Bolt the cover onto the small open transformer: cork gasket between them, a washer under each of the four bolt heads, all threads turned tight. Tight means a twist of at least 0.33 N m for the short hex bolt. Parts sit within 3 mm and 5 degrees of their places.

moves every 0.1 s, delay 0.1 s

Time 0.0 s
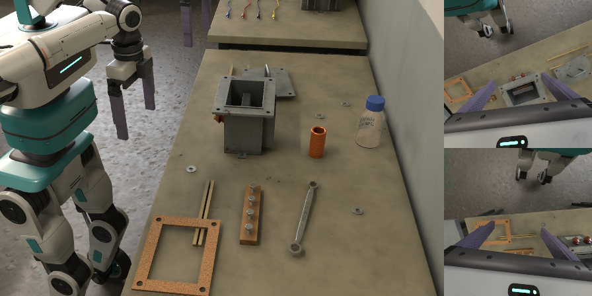C536 R448654491500600500534500594128e391599443 L481636578500600500534500594128e440584640

hold
B500500503
B500500511
B500500521
B500500532
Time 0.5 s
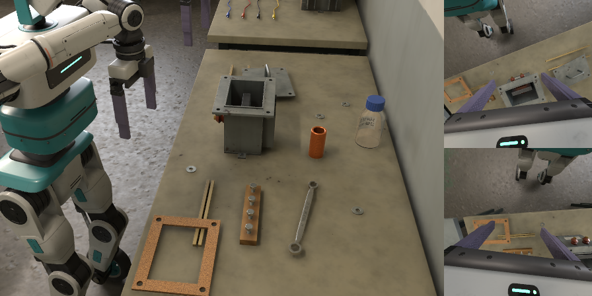C536 R450654494500600500531500595128e395599444 L480636582500600500531500595128e437584642

L500500501 B500500541
R501500501 B500500550
L500500501 B500500558
R500500501 B500500565
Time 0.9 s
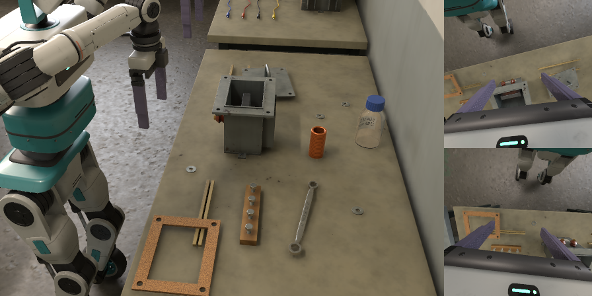C536 R458654508500600500516500599128e411599451 L476636600500600500516500599128e424584653

B500500571
L499500501 B500500575
B500500577
R500500501 B500500578
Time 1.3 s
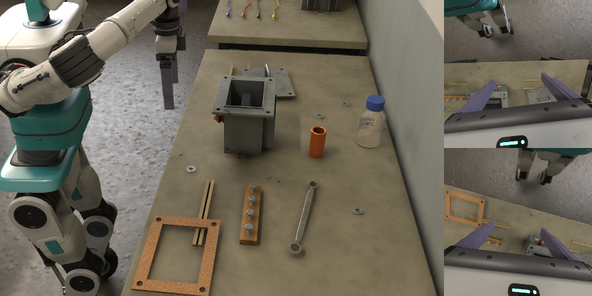C536 R468654535500600500491500600128e434599465 L461636628500600500491500600128e401584665

B500500578
R500500500 B500500577
B500500574
B500500569
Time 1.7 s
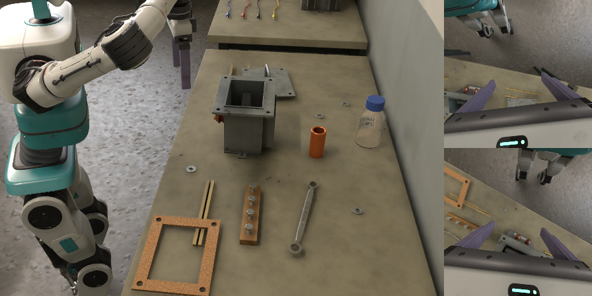C536 R471654557500600500471500596128e454599485 L445636647500600500471500596128e375584672

B500500563
B500500555
B500500547
R500500499 L501500499 B500500538
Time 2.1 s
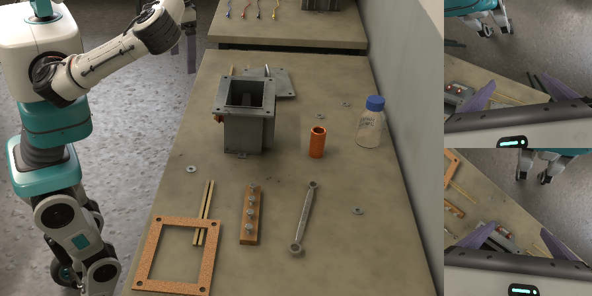C536 R469654576500600500455500589128e465599502 L428636660500600500455500589128e355584672

B500500529
B500500518
R501500499 B501500508
L501500499 B507500501
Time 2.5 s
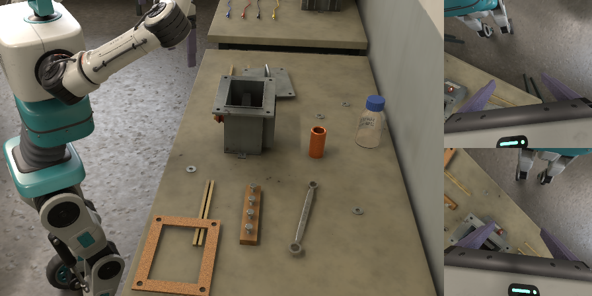C536 R468654583500600500449500586128e469599509 L422636664500600500449500586128e349584672

B520500499
B536500500
B548500500
B555500500
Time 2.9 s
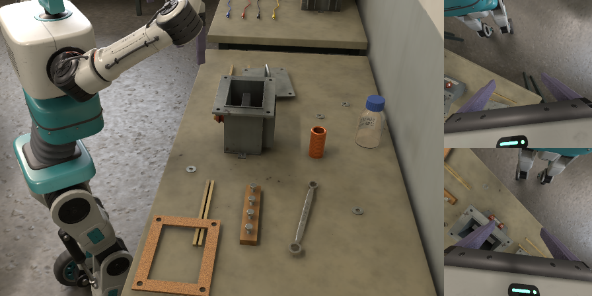C536 R480654589500600500449500586128e481599515 L434636671500600500449500586128e361584679

B557500500
B554500500
B546500500
B534500500
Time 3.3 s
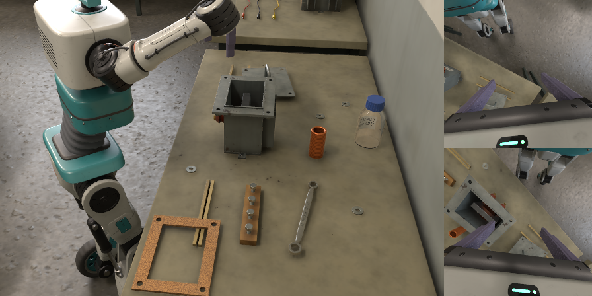C536 R501655602500600500449500586128e501599527 L455637683500600500449500586128e381584690

B519500500
B506500498
B501500490
B502500477
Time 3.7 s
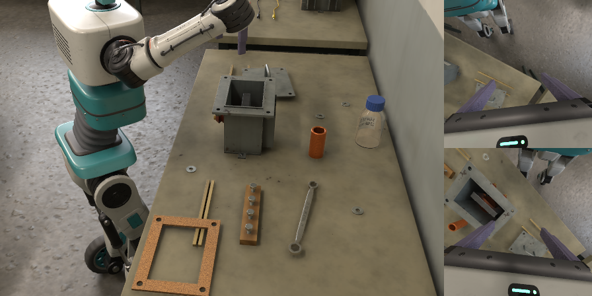C536 R505654603500600500450500587128e505599529 L460636685500600500450500587128e387584693

R501500499 L502500500 B505500463
R502501499 B509500451
B511499442
L501500499 B512499435
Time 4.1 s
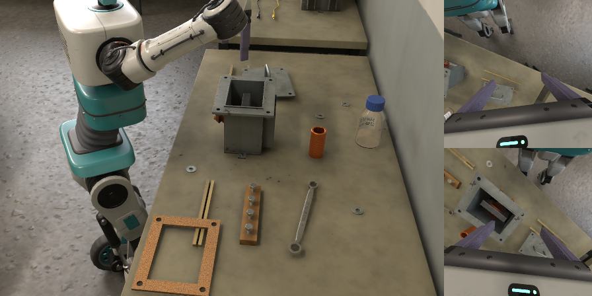C536 R510654589500600500463500593128e499599515 L477636676500600500463500593128e406584695

R500500499 B512499429
B513500426
R500500499 B513499425
B512499427
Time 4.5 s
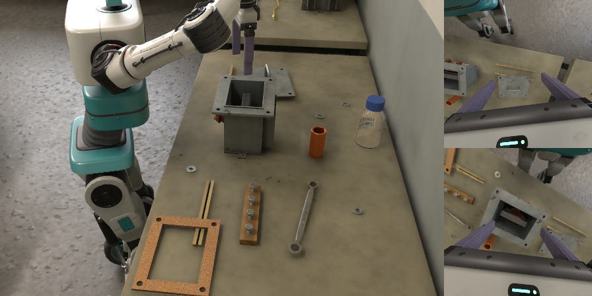C536 R514654565500600500484500599128e487599496 L502636658500600500485500599128e437583692

B511499431
B511500438
B510500447
B507500457
